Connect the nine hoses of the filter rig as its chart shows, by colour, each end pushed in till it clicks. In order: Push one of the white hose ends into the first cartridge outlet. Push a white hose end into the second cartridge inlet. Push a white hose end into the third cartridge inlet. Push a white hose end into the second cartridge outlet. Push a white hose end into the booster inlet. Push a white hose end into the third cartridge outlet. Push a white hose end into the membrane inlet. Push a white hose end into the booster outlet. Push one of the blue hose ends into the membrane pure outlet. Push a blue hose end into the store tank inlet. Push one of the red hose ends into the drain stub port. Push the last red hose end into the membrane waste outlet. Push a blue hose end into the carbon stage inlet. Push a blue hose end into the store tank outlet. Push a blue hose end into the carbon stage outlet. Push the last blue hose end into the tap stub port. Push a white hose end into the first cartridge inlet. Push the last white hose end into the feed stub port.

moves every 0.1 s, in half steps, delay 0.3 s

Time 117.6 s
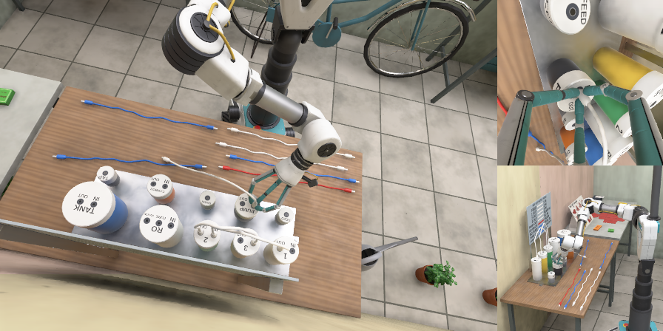C567 R529699299455582464444443440009t500493698i511506698m488505698e484600355

hold
Rm499501500
R502496502500502498500
R498486498505506489500t500497501m500501500
R495474495513512475500t500495502i501501501m500501501
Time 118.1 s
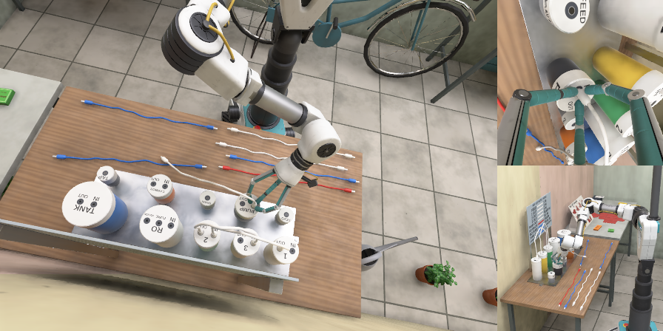C567 R529699299455582464444443440015t500489697i513507698m486507698e484600355

R491464491518514466500t500495501i502501501m499501501
R491462491519516462500t500496501m499501501
R495470493514512471500
hold
hold
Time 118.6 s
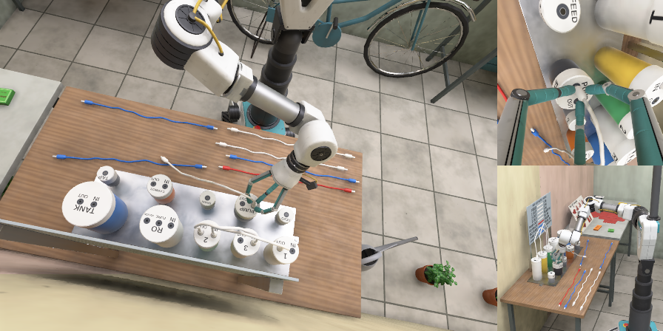C567 R529697298462588471435452440019t500485699i514508699m486508699e479598356

Rt500502500i499499501m502499500
Rt500505500i497498501m504498500
Rm504498500
Rt500505500i495497500m504498500
Rt500505500i495497500m504498500
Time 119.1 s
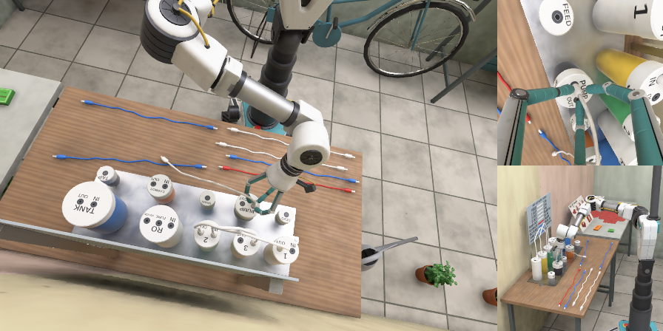C567 R528694298472594478427465442020t500484699i514508699m486508699e473597359

Rt500499500i495497500m504498500
Rt500499500i495497500m500499500
Ri495497500
Rt500506498i494497497m506496497
Rt500509497i491495495m511494496
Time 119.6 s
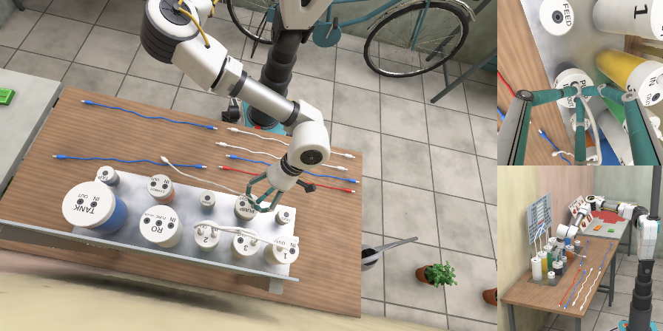C567 R529693298472594478427465442009t500489700i508505700m490506700e473597359

hold
R501504504
R501510504
R501514506
R501520506
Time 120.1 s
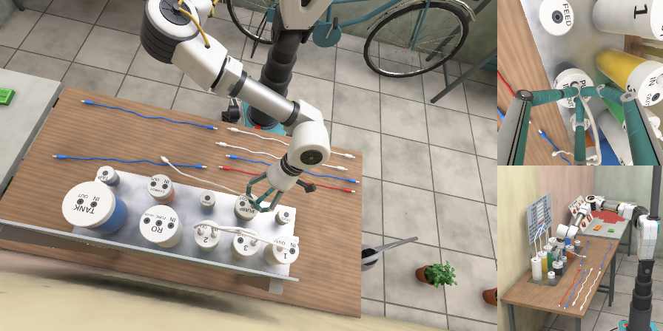C567 R528693298472593478427465442006t500490699i507503699m491505699e473597359

R501522506
R501526506e502510498
R501528506e500508500
R499528506
R499526506
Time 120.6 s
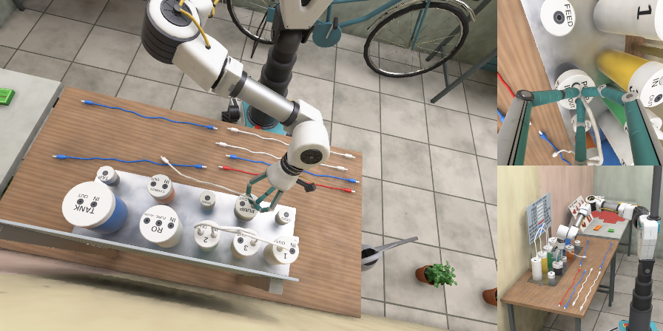C567 R529695298472593477427464442006t500492698i507505699m491507699e473598359

hold
hold
R500504504
R502490502i491493497m509492497
R502488500t500499500i496496498m505494498
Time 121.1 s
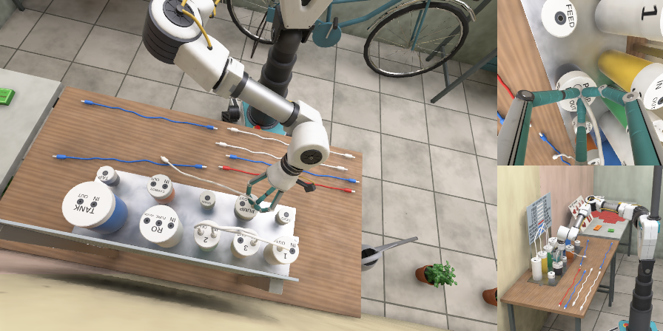C567 R529696298472593477427464442006t500493698i507506699m491508699e474598358

Rt500492501i504501499m497500499
R504490502t500488502i510505500m492503500
Rt500488502i511507501m491504500
Rt500494501i508505501m493504501
Ri502502501
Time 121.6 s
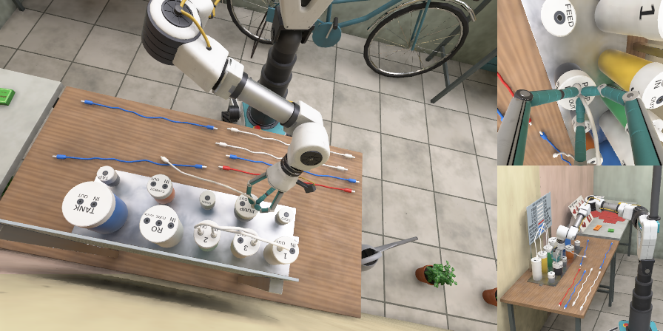C567 R529695298472594478427465442010t500488698i509504698m490506699e474598358

R502498502
hold
hold
hold
hold
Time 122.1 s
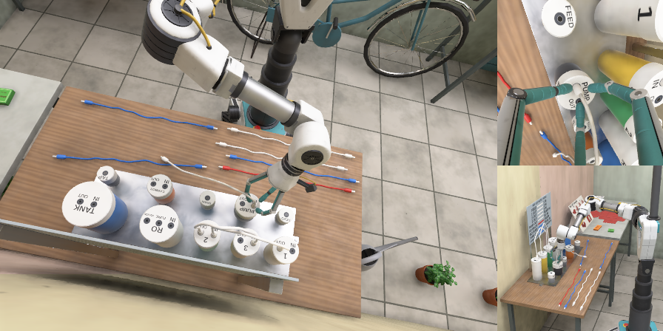C567 R529694298472593478427465442029t500479700i518510700m482511700e474597358

hold
R502500502
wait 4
R509486509t500499500i501500500
R518476516
R529462524
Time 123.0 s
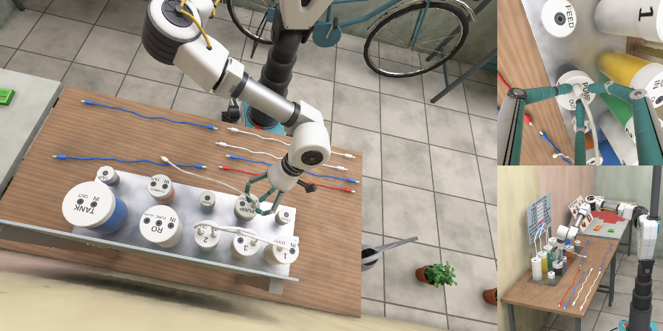C567 R529695298472593478427465442029t500479700i518510700m482511700e474598358

R532452532500498500500
R524446547502490496500e483468510
R509444562507480493500
R477456572511470489500
R451472573514462488500
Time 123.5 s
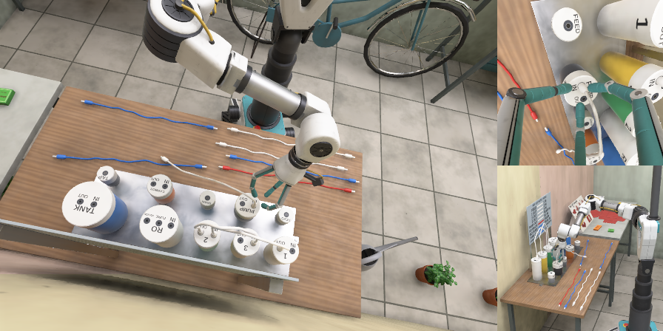C567 R534689302473594477427465441030t500479700i518510700m482511700e475595358

R432490564516458486500
R428498558518456486500
R427504550520456488500
R432506546519456490500
R433508540519456490500
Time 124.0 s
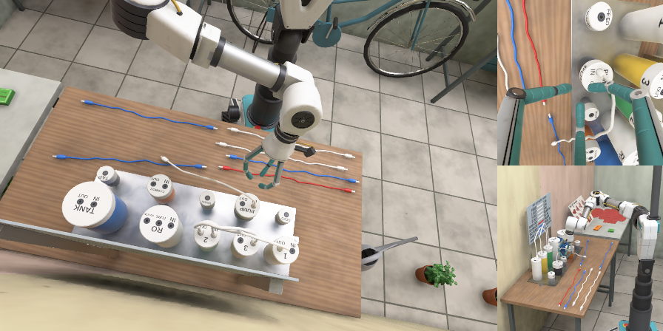C567 R529683314484596479439474426030t500479700i518510700m482511700e460591367

R435508540521454493500e438508561
R437508537521454493500e449506554
R439510535523456495500e458506545
R440510533523456495500
R440510533523456497500
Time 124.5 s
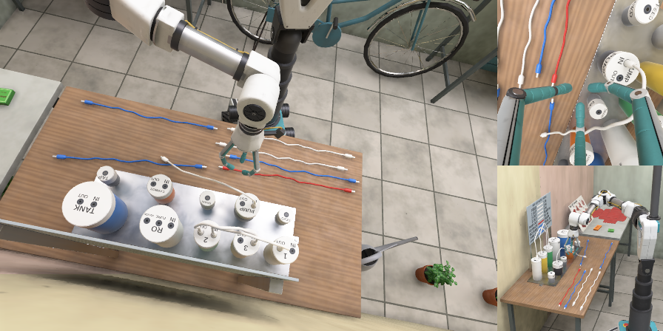C567 R515685324496599489464489407030t500479700i518510700m482511700e443594381

R442512533522456499500
R442512533522454501500
R442512531522454503500
R442512531522454503500
R444514531522456505500
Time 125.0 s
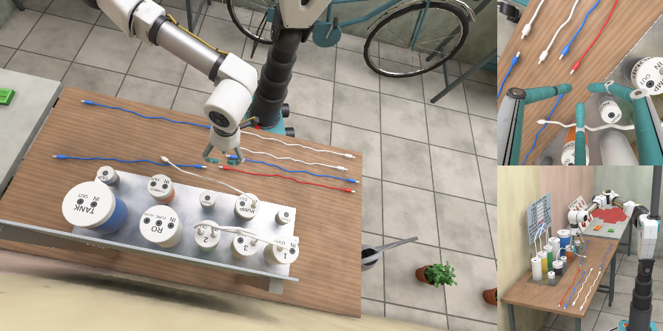C567 R501688332501600506498506400030t500479700i518510700m482511700e436595389

R442514531522456505500
R440518529521456507500
R438520527521456509500e500502496
R439524523521456511500
R437528520519454512500
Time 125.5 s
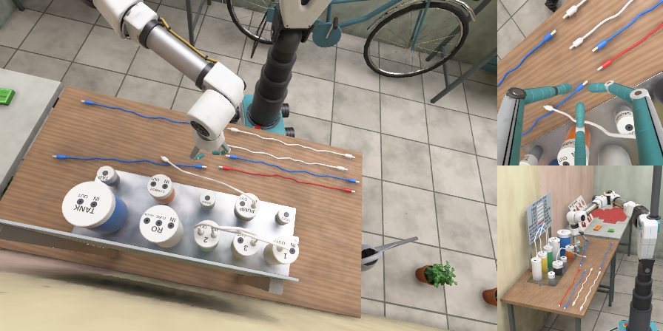C567 R489691339495598520529521407030t500479700i518510700m482511700e434597391

R433532518519454512500
R432540516517454512500
R428548513516456514500
R428556509514458516500
R435562504512462514500e510520485
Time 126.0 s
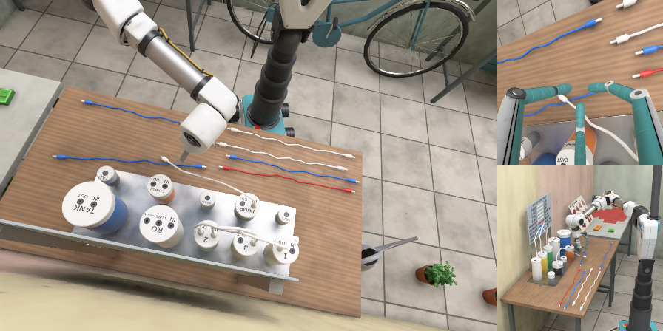C567 R474697344480593530554536424030t500479700i518510700m482511700e434598390

R445564501509470511500
R458560497505482509500
R470548498
R482530498500496502500
R494514501
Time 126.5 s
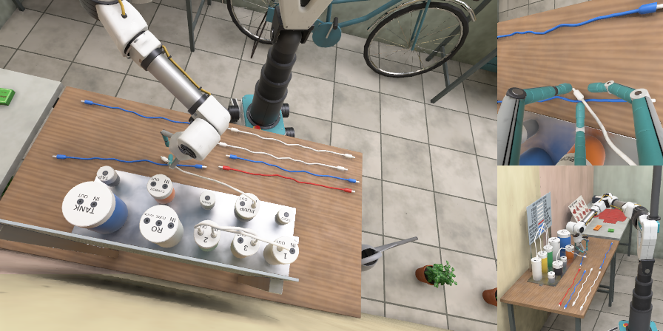C567 R459709345464588531568548445030t500479700i518510700m482511700e436602388

hold
hold
hold
R492506499500502500500
R482514496500504500500e495522507
R477524493498506500500
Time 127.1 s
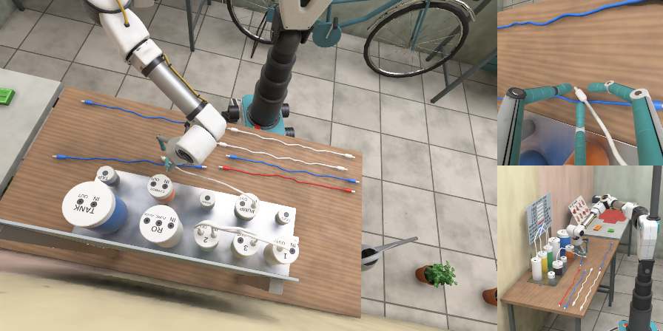C567 R456714344462587531569549447030t500479700i518510700m482511700e437605387

R478530495498506502500
R484530498
R492528499
R498524502
R500520502
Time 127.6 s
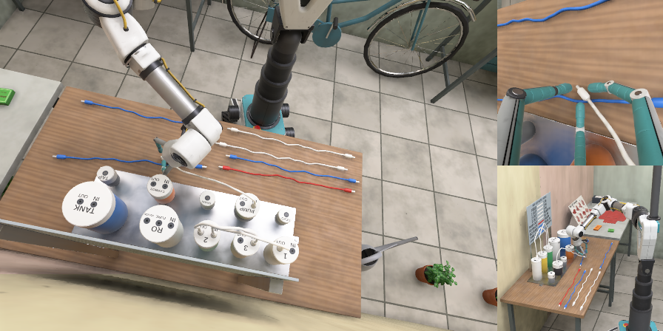C567 R453718343463587531568549445030t500479700i518510700m482511700e436608387

hold
hold
hold
Rt500503500i497498500m502499501
Rt500506500i495497500m504498501
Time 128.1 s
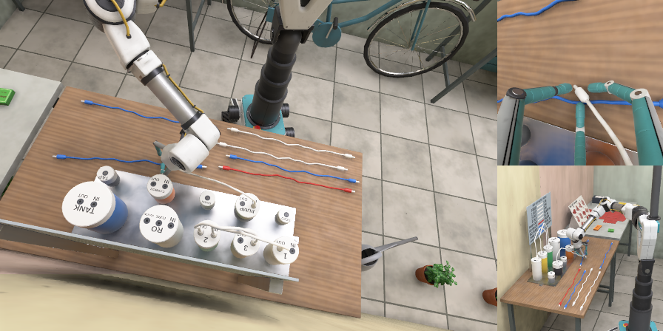C567 R452723343462587531567549444029t500479700i518510700m482510699e437610386

Ri495497500m504498500
Rt500506500i495497500m505498500
Rt500502499i498499499m503499499
Rt500506498i492496497m509496497
Rt500512496i484491494m516491494
Rt500518493i477487490m523487490
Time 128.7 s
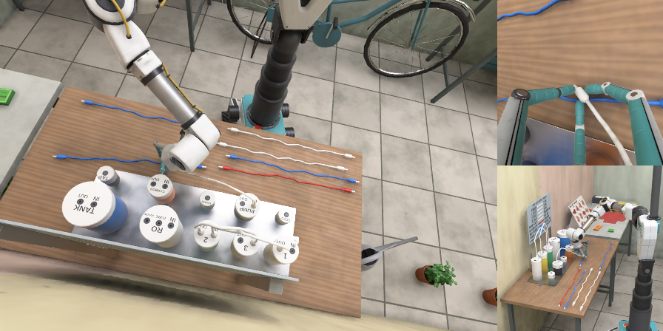C567 R452723343462587531567549444018t500485700i513507700m486508700e437610386

Rt500517494
R502494502
R502490502
R502480502
R502472502
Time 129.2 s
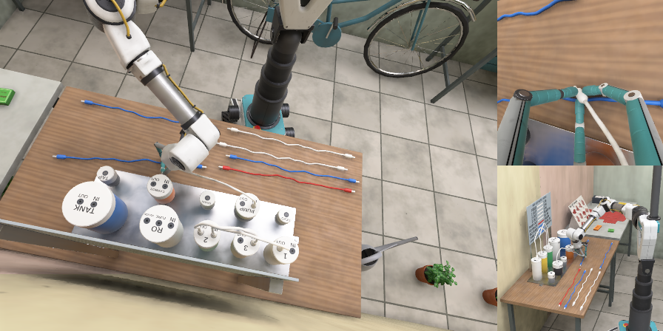C567 R452723343462587531567549444009t500490698i510505699m489506699e437610386

R502464502
R502462502
R504470502
R502482502
R502492502
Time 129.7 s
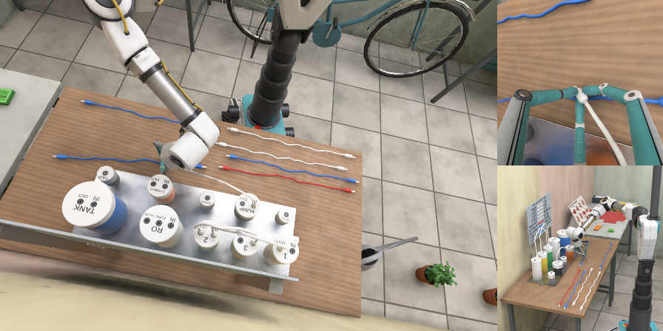C567 R452720343462587531567549444009t500490698i510505699m489506699e436609387

hold
hold
R502472502498502498500
R506446499497502496500
R520416488493504489500
R537400476488506484500e483464524
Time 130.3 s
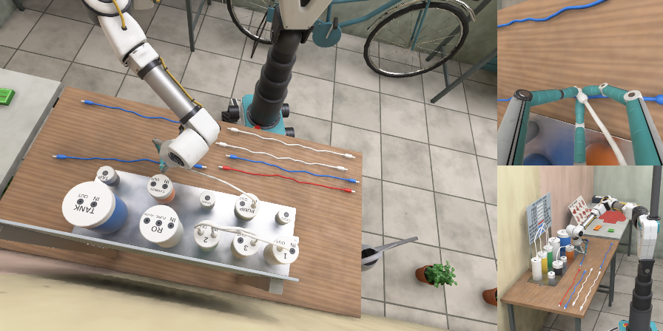C567 R452716343462587531567549444009t500490698i510505699m489506699e436608388

R557396463484508480500
R572398452481510477500
R585408444479510475500
R592416439477512473500
R599426436473512471500
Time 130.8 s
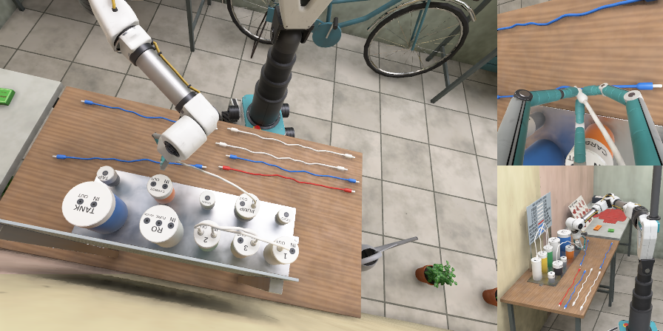C567 R455704340469591528568542440009t500490698i510505699m489506699e432603393

R601434434471512470500
R603440432469512470500
R603442430469514470500
R604446428469514470500
R600450426469512470500
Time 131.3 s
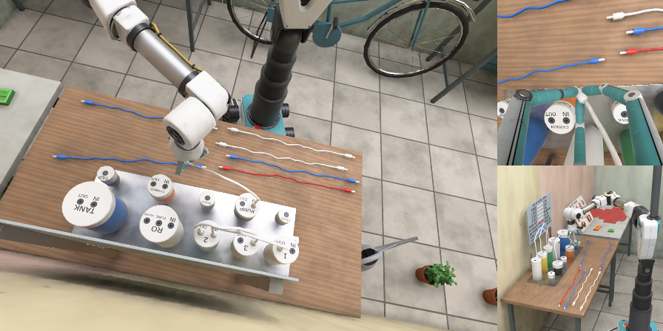C567 R476686325490599512569516429009t500490698i510505699m489506699e433598392

R595454419469512472500
R590456410469512472500
R578462403471510474500
R563470397473510476500
R545480395476508481500e528492467
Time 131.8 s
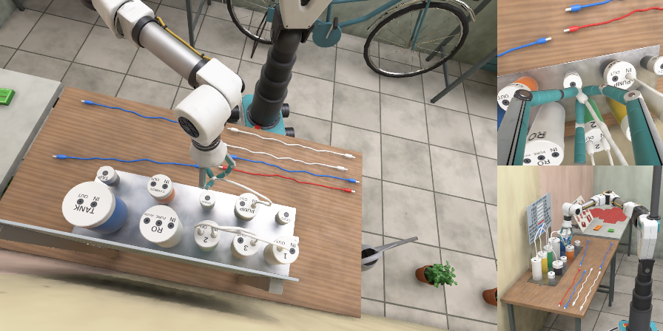C567 R498676309510599491562487423009t500490698i510505699m489506699e436597388

R531490397478508483500e530490465
R524498404481506488500e532496468
R520506418485504490500
R518518436
R518526452494502497500
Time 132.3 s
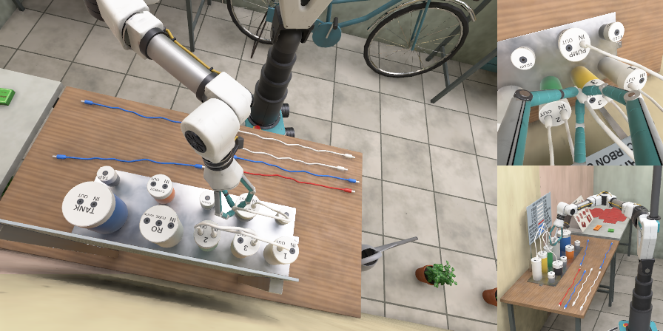C567 R511670286524593473553464423009t500490698i510505699m489506699e442596381

R518530468
R515528480
R509518491
hold
hold
